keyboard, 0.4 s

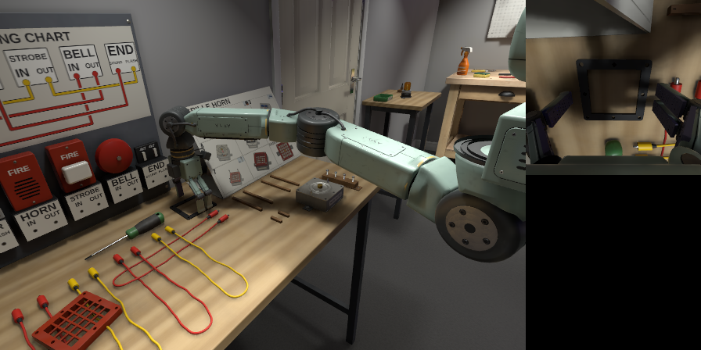R -236 433 738, 0 100 0, 73 0 -69, 116. Base. Camera 449, -3 44 90, 100 6 0

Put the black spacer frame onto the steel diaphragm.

> f5
